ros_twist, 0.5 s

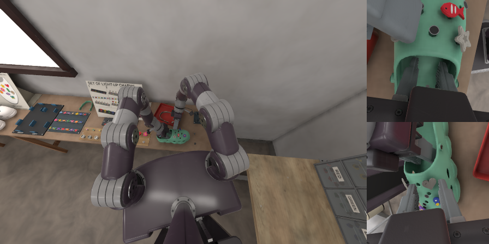R 407 -50 123, -43 31 -85, 84 -22 -50, 34. L 376 8 50, -13 -40 -91, -95 30 0, 30. Base. Head -13 61. Camera 7 -14 900, 47 -11 -87, -23 -97 0

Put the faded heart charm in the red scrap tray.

right_twist: {linear: {x: -0.012, y: 0.010, z: -0.034}, angular: {x: 0.00, y: 0.00, z: 0.02}}
right_gripper: {position: 0.034}
left_twist: {linear: {x: 0.000, y: 0.000, z: 0.000}, angular: {x: 0.00, y: 0.00, z: 0.00}}
left_gripper: {position: 0.030}
cmd_vel: {linear: {x: 0.000, y: 0.000}, angular: {z: 0.000}}
head: {pan: 0.00, tilt: 0.00}
